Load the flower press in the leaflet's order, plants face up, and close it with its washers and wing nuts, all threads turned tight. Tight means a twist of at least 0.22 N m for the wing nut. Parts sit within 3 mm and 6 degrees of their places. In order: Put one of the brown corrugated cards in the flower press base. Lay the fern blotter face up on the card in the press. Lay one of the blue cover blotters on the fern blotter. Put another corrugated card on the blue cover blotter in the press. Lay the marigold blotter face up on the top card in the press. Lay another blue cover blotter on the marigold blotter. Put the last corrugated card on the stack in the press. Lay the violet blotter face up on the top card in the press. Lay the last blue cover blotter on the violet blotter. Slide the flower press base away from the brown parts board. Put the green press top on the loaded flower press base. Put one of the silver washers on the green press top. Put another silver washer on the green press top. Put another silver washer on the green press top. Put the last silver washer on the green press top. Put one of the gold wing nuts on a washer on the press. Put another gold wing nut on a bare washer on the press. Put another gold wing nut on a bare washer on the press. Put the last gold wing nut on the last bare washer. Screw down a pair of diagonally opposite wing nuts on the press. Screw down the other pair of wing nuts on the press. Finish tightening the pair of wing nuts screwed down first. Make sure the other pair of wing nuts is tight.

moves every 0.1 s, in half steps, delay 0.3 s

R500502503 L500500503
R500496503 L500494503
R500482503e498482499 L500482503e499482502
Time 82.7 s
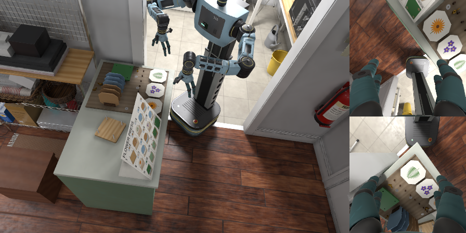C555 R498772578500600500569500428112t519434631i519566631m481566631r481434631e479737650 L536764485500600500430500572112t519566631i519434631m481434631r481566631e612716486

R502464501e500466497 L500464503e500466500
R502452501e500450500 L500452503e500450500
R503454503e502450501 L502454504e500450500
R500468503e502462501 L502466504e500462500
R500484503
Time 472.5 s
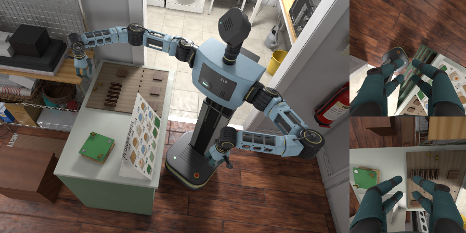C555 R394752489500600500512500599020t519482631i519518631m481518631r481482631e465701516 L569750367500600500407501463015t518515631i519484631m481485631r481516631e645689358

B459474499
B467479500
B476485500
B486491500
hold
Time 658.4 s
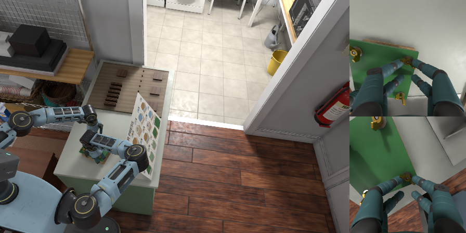C555 R418813388500600499563499422016t519484631i519516631m481516631r481484631e480731352 L410814424500600500529500596016t518516632i519484631m481485631r481515631e352727384

R507500523500662500500i500498500 L474500491499664498500i500501499
R512500519500662500500 L472500498500664500500t499499500
R517500516499664498500 L473500502500664500500
R519498513499650498500 L475498506500650500500
R510498505500586500500 L486498502500584500500
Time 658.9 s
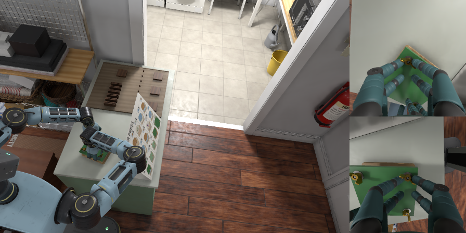C555 R417813393499600500458499409016t518484631i519516631m481516631r481484631e478735352 L406814421500600500599500516015t519516631i519484632m481485631r481515631e346725386

R499496498502506499500 L497496497500506500500
R489490491502430499500e495484510 L508490491500430500500
R483484486500380500500 L516484491500380500500
R482480483500354500500 L521478494500354500500e526486496
R485478478500342500500i500501500 L524476497500342500500
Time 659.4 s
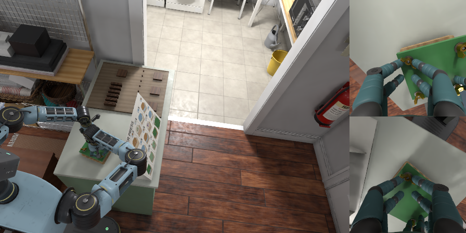C555 R420813395500600500406499465016t518484631i519516632m481516631r481484631e479738350 L403814422500600500582500442015t519516631i519484631m481485631r481515631e342726387

R490478476500340500500i500501500 L524478503500340500500t500501500
R496480472500338500500 L523480507500338500500
R500484473500338500500 L519484513500338500500
R504490474500338500500 L515488516500338500500
R511494476500338500500 L510494520500338500500
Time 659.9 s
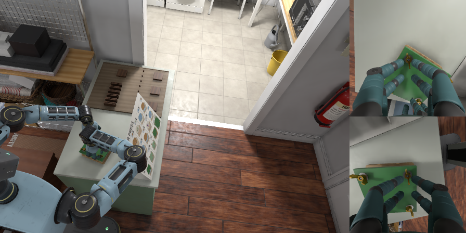C555 R417810392500600500471500404014t519485631i519515631m481516631r481484631e479733352 L407810421500600500595500530014t518515631i519485631m481485631r481515631e346723386

R516498478500338500500 L506496521500338500500
R520498483500336500500e515476495 L501498523500338500500
R521498487500336500500e515474495 L494498523500338500500
R523498493500338500500 L488498521501336502500
R523500499500338500500 L483500518500338500500
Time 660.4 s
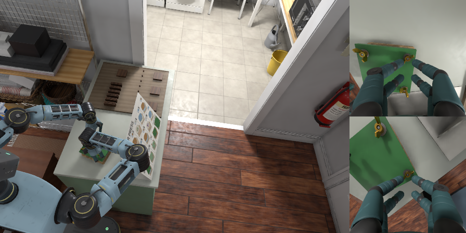C555 R418808387500600500573500431015t519485631i519516631m481516631r481484631e481729351 L410808425500600499516500599015t518516631i519485631m481485631r481515631e351723385

R522504504500344500500 L479502513500344500500
R521508508500352500500 L478508509500352500500e501500502
R517518509500370500500 L478518505500370500500e502502499
R511526509502390499500 L482526501500390500500
R506522506502426499500 L487522500500426500500
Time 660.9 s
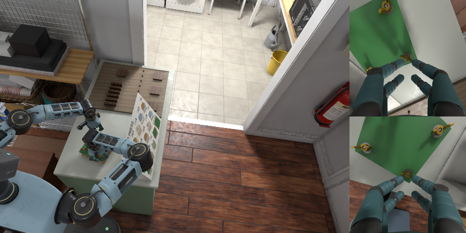C555 R423808386500600500594500534015t519485631i519516631m481516631r481484631e484725350 L408808429500600500419500559015t518516631i519485631m481485631r481515631e352724384

R503514503
L495504497
R499500498500494500500
R499500498
hold
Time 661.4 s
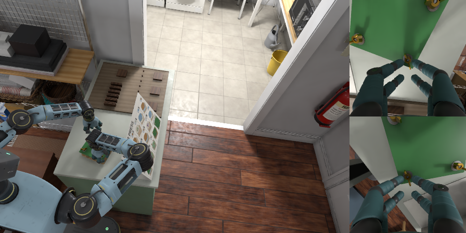C555 R425812388500600500552500586015t519485631i519516631m481516631r481484631e484725351 L405812430500600500400500494015t518516631i519485631m481485631r481515631e352725384

hold
R491502492500550500500 L505502496500548500500
R486506488500600500500 L513506494500598500500
R480506483500638500500e492516502 L518506490500638500500
R478504484500654500500 L519504486502654499500
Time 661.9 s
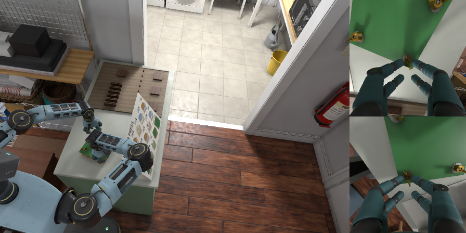C555 R426813388500600500549500587015t519485631i519516631m481516631r481484631e484725351 L405813430500600500400500492015t518516631i519485631m481485631r481515631e352725384

R476502489500660500500 L519500480502660499500
R474500496500662500500 L514500477502662499500
R471500503500664500500 L509500474500662500500i500500501
R473500508499664498500 L502500474500662500500t500499500i500500501
R477500513500664500500 L497500471500662500500
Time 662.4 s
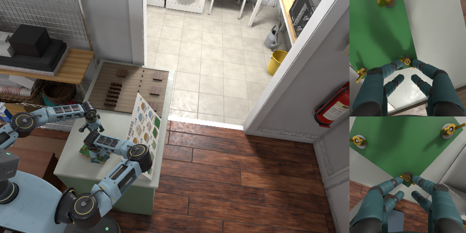C555 R423813386500600500598500522015t518484631i519516631m481516631r481484631e483728351 L409814429500600500427500568015t518516631i519485631m481485631r481515631e355728383

R480500517500664500500e483520505 L492500473500664500500i500501500
R486500521500664500500 L486500475500664500500t500498500i500501499
R490500522500664500500i500498499 L483500478499664498500
R497500524500664500500 L478500482499662498500
R501500523500664500500 L474498485500662500500
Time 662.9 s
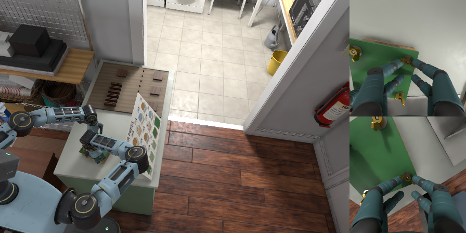C555 R418814388500600500563500422016t518484631i519517631m481516631r481484631e480733351 L410814424499600500528500596017t519517631i519484632m481485631r481515631e353727384

R507500523500664500500t501500499 L470498492500664500500t499497499
R512500519500664500500i500497499 L470500497500664500500i500502499
R517500516500664500500t502501499e504516493 L471500503500664500500e478498505
R519500513500652500500t502501500 L473500506500650500500
R510498505500586500500m500498499r500502499 L485498505500586500500i500503499
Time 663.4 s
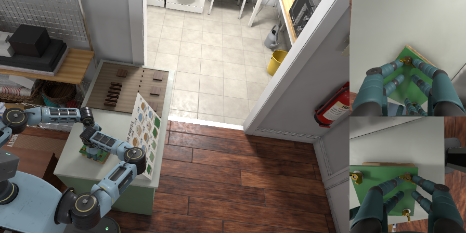C555 R417814393500600500458500409017t518484631i519517631m481516631r481484631e478737351 L406814421500600500598500518017t519517632i519483631m481485631r481515631e346725386

R500496500500508500500t501505498i500491497m500491497r500509497 L496496499500506500500t499496499
R489490493500430500500t500509496i500484494m500485494r500515494 L506490494500430500500
R483484486500382500500t500510496i500483493m500486494r500514494 L514484491500382500500
R481478481502354499500t500507498i500487495m500492497r500508497 L521478494500354500500i500503499
R485476478502344499500t500502500i500493498m500498500r500502500 L524476497500344500500t499498499i500501500
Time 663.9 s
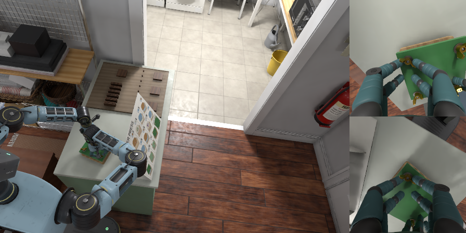C555 R420814395499600500406499465017t518484631i519517631m481513630r481486630e479739350 L403814421500600500583500444017t519517632i519483631m481485631r481515631e343725387

R490476474500340500500t500498502i500502502m500502501r500498501 L524476503500340500500t500501500i500499501
R494480473500338500500t500493503i500510504m500509503r500491503 L523480507500338500500
R501484475500338500500i500510503e509470503 L519484513500338500500t501502501
R504490474500338500500e507470504 L515490516500338500500
R511494476500338500500 L508494520500338500500t500501500
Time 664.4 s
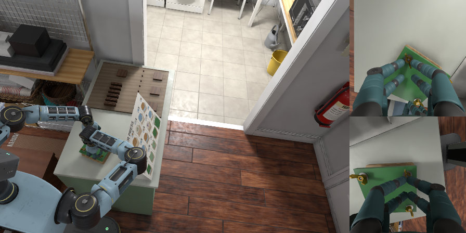C555 R417810392500600500471500404000t518490629i519506628m481507628r481493629e479735351 L407810421500600500595500531011t518513630i519486631m481485631r481515631e346723386

R516498478499338498500 L505496522500338500500
R519498481500338500500 L499498523500336500500
R521498487500338500500 L494498523500336500500e522504491
R525498492500336500500 L488498521500338500500
R525498499500338500500 L484496517500340500500
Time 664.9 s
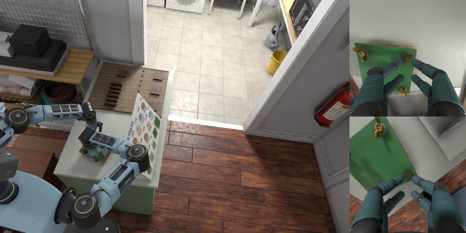C555 R418808387500600500573500431015t518484631i519515631m481515631r481485631e481730351 L410808425500600500515500599014t519515631i519485631m481485631r481515631e351724385

R522498504500344500500 L479496515500344500500
R519498509500352500500 L476496510500352500500
R516496510500370500500 L478496505500370500500
R511496509500390500500e501484502 L480496502501390502500
R506496506500426500500 L487496498500426500500
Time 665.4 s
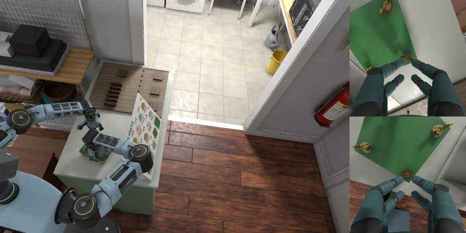C555 R423808386500600500594500534015t518484631i519516631m481515631r481485631e485726350 L408808429500600500418500558014t518515631i519485631m481485631r481515631e353723384

hold
L495498497
R500498500502494499500 L497498497500494500500
hold
hold
